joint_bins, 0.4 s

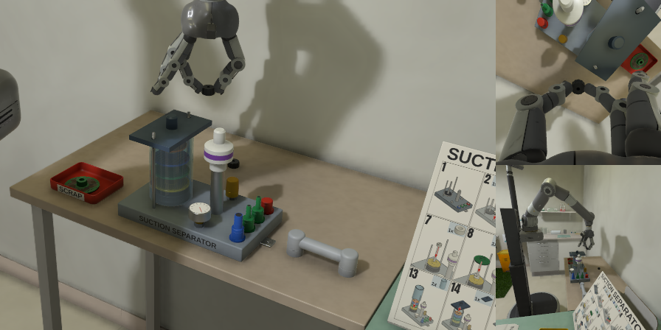R joints 65 47 49 100 -61 62 -119, 548 -278 253, 1 -1 -100, -26 97 -1, 20, tips 0 -23 175, 30 102 174, 0 20 177, -30 95 176. Torso joints 929. Base. Camera -741 -644 782, 86 18 -47, 24 -97 6

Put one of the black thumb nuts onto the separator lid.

135 119 129 157 129 107 148 9 128 128 128 128 128 128 128 128 128 128 128 128 128 128 128 128
